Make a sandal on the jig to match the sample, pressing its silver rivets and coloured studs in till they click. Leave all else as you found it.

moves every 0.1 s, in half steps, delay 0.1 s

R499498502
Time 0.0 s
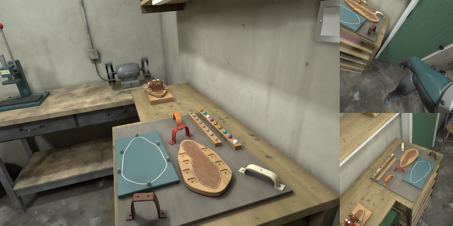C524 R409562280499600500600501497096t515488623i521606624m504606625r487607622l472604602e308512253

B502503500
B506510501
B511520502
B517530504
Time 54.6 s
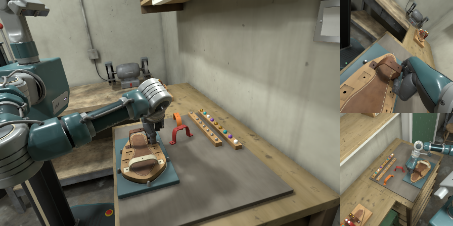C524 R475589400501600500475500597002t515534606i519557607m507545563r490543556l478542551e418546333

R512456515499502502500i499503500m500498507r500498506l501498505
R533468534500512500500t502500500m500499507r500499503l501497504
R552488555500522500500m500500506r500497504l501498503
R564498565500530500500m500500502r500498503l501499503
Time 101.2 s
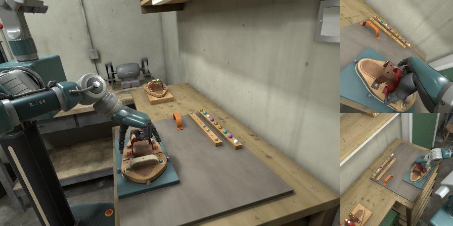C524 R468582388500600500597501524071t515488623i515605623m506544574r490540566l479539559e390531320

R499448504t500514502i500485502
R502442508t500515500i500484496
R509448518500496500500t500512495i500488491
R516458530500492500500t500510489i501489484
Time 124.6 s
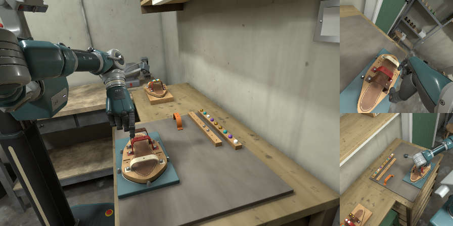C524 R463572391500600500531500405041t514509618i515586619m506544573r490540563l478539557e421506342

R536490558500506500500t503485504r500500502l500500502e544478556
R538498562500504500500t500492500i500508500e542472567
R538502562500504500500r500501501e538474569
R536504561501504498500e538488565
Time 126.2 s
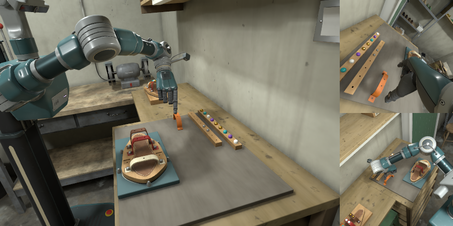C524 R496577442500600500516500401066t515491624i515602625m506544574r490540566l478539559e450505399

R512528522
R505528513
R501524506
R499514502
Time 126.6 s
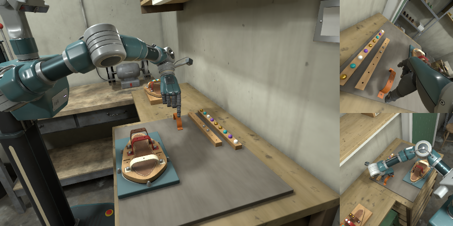C524 R498583446500600500515500401066t515491624i515602625m506544574r490540566l478539559e452510404

hold
hold
hold
R498510499
R499522497499498502500
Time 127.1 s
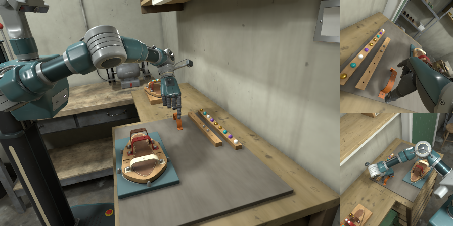C524 R499584445501600500515500401066t515491624i515602625m506544574r490540566l478539559e452511405

R498530496
R499530497498498499500
R498526499
R497516501500498500500
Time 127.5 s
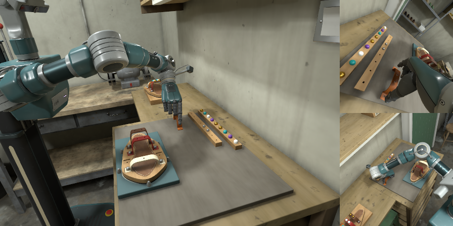C524 R499591444500600499517499401066t515491624i515602625m506544574r490540566l478539559e453514404

R496508502
R499502502
hold
hold
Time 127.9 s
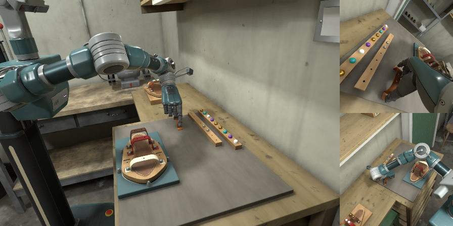C524 R499592444500600500517500401066t515491624i515602625m506544574r490540566l478539559e453515404

Rt500503500i500497500
Rt500509500i500491500
Rt500511499i500488498
Rt500506500i500497501
Rt500506501i501494502m500500499r500500499l501501499
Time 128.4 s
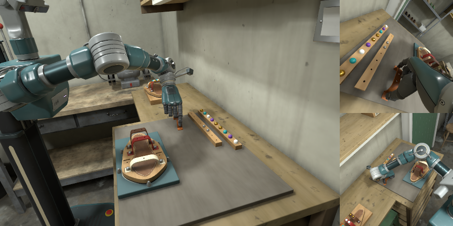C524 R499592444500600500517500402055t515499624i515594624m506544574r490540566l478539559e453515404

Rt500508502i501490502m500500497r500500497l501501497
hold
Rt500509501i500490501m500500497r500500497l500500497
Ri500492501m500500497r500500497
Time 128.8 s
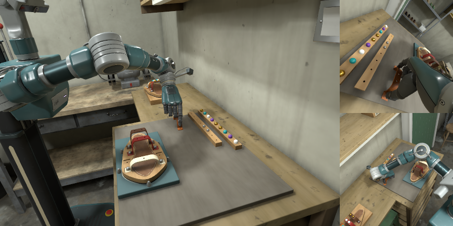C524 R499592444500600500517500401054t515499625i515593626m506544571r490540563l479540557e453515404

Rm500500497l500500498
Rm500500497r500500497l501501498
hold
R497494501m500500497r500501497l500501498
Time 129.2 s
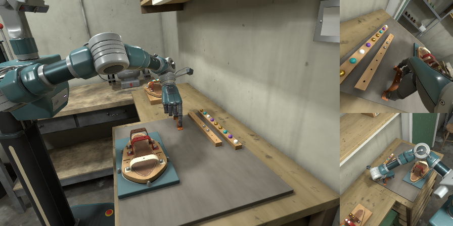C524 R499592444500600500517500402054t515499625i515593626m506544568r491540560l479540554e453515404

R497488501e498490503
R496474502t501509501m500500497l500501498
R496460502500498500500m500501498r499501498
R494442491501490498500
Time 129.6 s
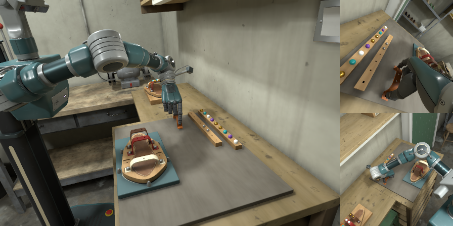C524 R499590444500600500517500402054t515499625i515593626m506544564r491541557l479541552e453513404

R489430481501478498500
R482436469503470499500
R478450461504464498500e473456429
R478464454504462498500e469462421
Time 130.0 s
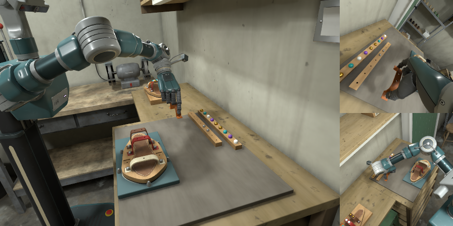C524 R497576440501600501531501405054t515500625i515593626m506545563r490542556l479542551e449504395

R477474448504462498500
R475482444501462498500
R473486443501462498500
R474488446504464498500
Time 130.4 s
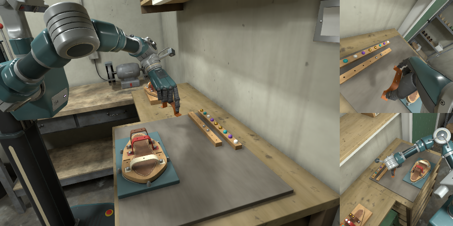C524 R492570429502600505558503418054t515500625i515593626m506545563r490542556l479542551e442498376

R474492446504464498500
R473492443504462498500e442510408
R473492443504462498500
R473492443502462497500
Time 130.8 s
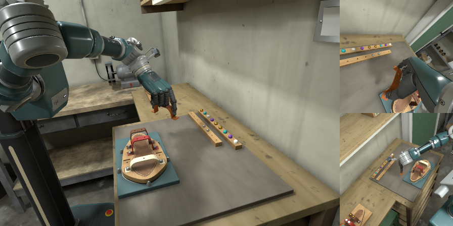C524 R487568417502600508578504438054t515500625i515593626m506545563r490542556l479542551e431499356

R473494443502462497500
R473494443503464499500
R473492443503464499500
R475492444504462498500
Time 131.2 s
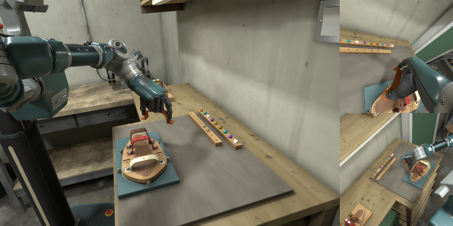C524 R481567404500599512593504463054t515500625i515593626m506545563r490542556l479542551e415506337

R475494444504462498500
R473496443504462498500
R473502443502462497500
R475512444502462497500
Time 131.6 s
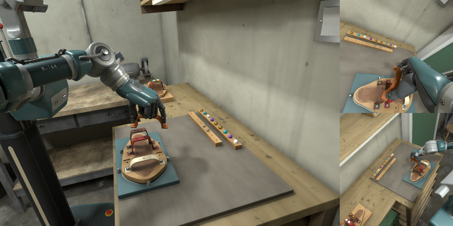C524 R476566391498599515600503491054t515500625i515593626m506545563r490542556l479542551e397519324

R479524449504462498500
R482548459503466499500
R484566470501474498500
R491562484501486498500
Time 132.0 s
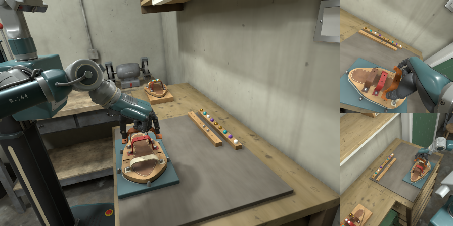C524 R471572380496598517598501518054t515500625i515593626m506545563r490542556l479542551e383532319

R495546497
R498524503
R498506503
hold
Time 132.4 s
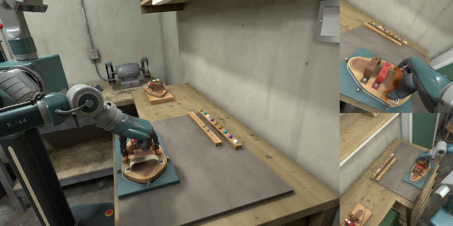C524 R470582378495598517597500524054t515500625i515593626m506545563r490542556l479542551e380535318

hold
R502502504497498501500
R504506505496496499500
R502508504
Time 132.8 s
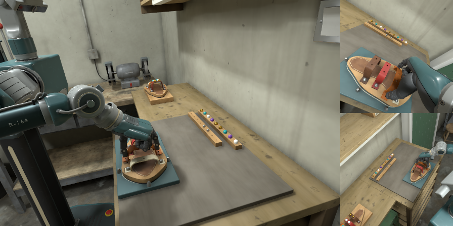C524 R471582378495599516597501525054t515500625i515593626m506545563r490542556l479542551e381535318

R499508502
R498504499498500499500
R498502499494500498500
R498502503485500497500
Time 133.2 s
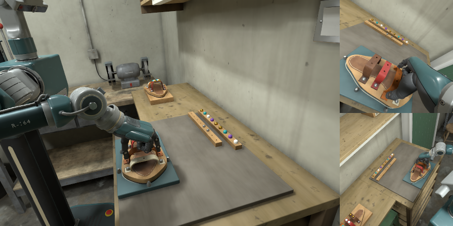C524 R471584378496599514597500526054t515500625i515593626m506545563r490542556l479542551e381534319

R496502509477500494500
R495502511477500494500
R496502509486500495500
R498500506494500498500
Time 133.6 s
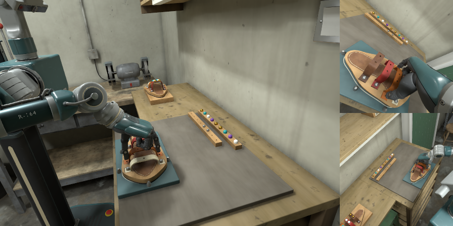C524 R471585379499600500597501526054t515500625i515593626m506545563r490542556l479542551e384533319

hold
hold
Rt500504500i500496500
Rt500501500i501500500
Rt500499500i500501500
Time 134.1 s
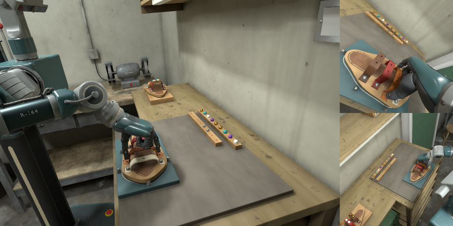C524 R471585379500600499597501526055t515499625i515594626m506545563r490542556l479542551e385532319

Rt500498500i500502500
Rt500498500i500502500
Rt500497500i500502500
Rt500497500i500503500m500499504r500499502l500498502
Ri500503500m500499507r500499506l501498506
R497496501t500499500m500499507r500499505l500499504
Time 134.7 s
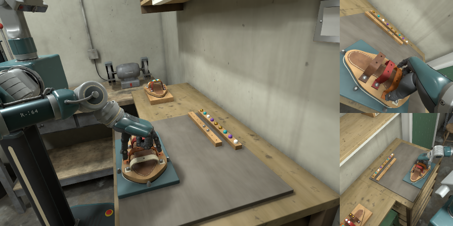C524 R471585379500600499597501526061t515495624i515598625m506544564r490541557l478541551e385532319

R496480502t500499500m500500506l500499502
R498462503t500503500i500497500m500500505r500500505l500499504
R501448506498502499500t500509500i500491500
R506444509500504500500t500510498i500488495
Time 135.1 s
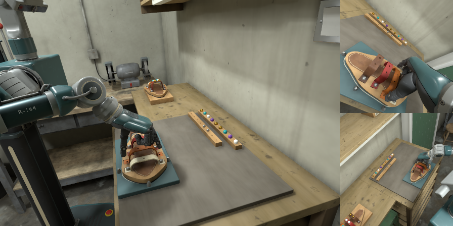C524 R471581379500600499597501526062t515494625i515599626m506543573r490540563l478539557e385532319

R514448515500506500500t500510492i500489491r500500501
R524458518500510500500t500511485i501489484
R535470526500516500500t501511485i501489487e545456516
R542482534500518500500t501511489i501490492e556452524
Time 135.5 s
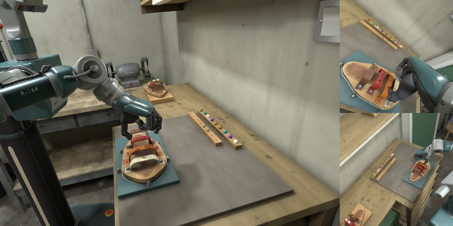C524 R474570381500600499598501521038t516510617i516582615m506543574r490540566l478539559e390527321

R551496539498522499500t501512496i501490498
R556512543500524500500t501510499i501489500
R557516544501524498500t501510500i501495500
R559516542499524497500i501495500
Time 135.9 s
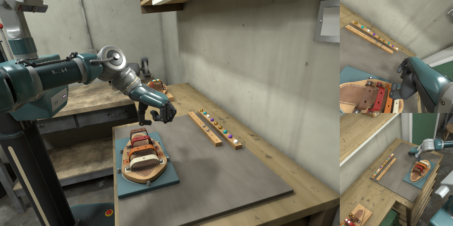C524 R485569389499600499600501505017t517524607i517568608m506543574r490540566l478539559e405517327

R557516544499526497500i500496500
R557516544501526498500t499496499i500498499e571480555
R557516544501524498500t500498498i501495498m500500498r500500498l501501498e568482560
R557516544499524497500t500501500i500499500m500501500r500499500l501500500
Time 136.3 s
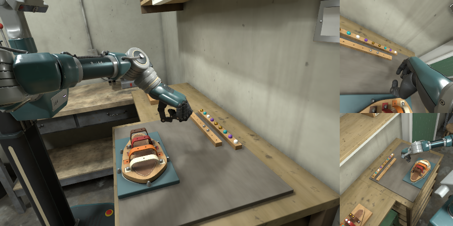C524 R499573398499600499599501486009t517529607i518563608m506543574r490540566l478539559e421512339

R557516544498524499500m500500501r500500501l500500501
R557516544500524500500t500500501m500500501r500500501l500500501
R557516544501524498500t500502499i500497499m500500499r500500499l500500499
R556516543501524498500t500502500i500500499m500501500r500501500l501500500e551508571
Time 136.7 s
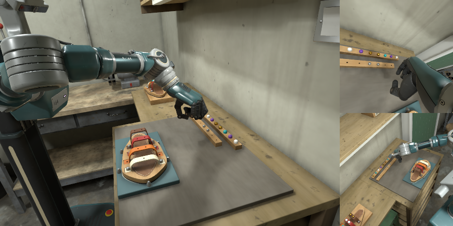C524 R512577407499600499595501468008t517530607i518562608m506543574r490540566l479539560e435511354

R547524537501520498500t500502499i500498499m500500499r500500499e544512566
R540532530499516497500t500501500i500501500m500500501r500500501l500500501
R529532522499512497500i500501501
R520530516500508500500
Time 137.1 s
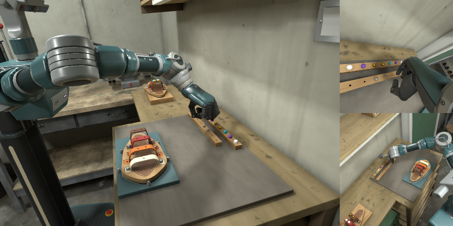C524 R523583415500600500589500454006t517532606i518561607m506544574r490540566l479539559e445514368

R510528510500504500500
R503526507
R498516503
hold
